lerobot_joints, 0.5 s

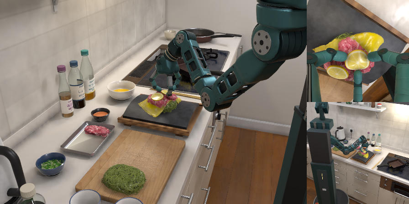R joints 67 35 96 26 -99 148, 315 -438 110, -1 0 -100, -91 41 1, 45, tips 0 -33 139, 26 15 140, -26 15 140. Torso joints 671. Base. Camera 435 774 681, -5 -89 -45, -100 5 0
{"j1.pos": 67.3, "j2.pos": 34.9, "j3.pos": 96.1, "j4.pos": 26.3, "j5.pos": -99.0, "j6.pos": 148.4, "grip.pos": 31, "thumb_x.pos": 0.0, "thumb_y.pos": -32.5, "thumb_z.pos": 139.3, "index_x.pos": 26.3, "index_y.pos": 15.2, "index_z.pos": 140.3, "middle_x.pos": -25.7, "middle_y.pos": 14.9, "middle_z.pos": 140.3, "t1.pos": 670.8, "forward.pos": 0.0, "left.pos": 0.0, "turn_left.pos": 0.0}

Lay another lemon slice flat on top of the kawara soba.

{"j1.pos": 67.2, "j2.pos": 39.6, "j3.pos": 99.0, "j4.pos": 27.1, "j5.pos": -105.7, "j6.pos": 152.0, "grip.pos": 37, "thumb_x.pos": 0.0, "thumb_y.pos": -36.1, "thumb_z.pos": 140.4, "index_x.pos": 31.7, "index_y.pos": 18.5, "index_z.pos": 141.1, "middle_x.pos": -31.8, "middle_y.pos": 17.9, "middle_z.pos": 141.3, "t1.pos": 670.8, "forward.pos": -0.1, "left.pos": 0.0, "turn_left.pos": 0.0}
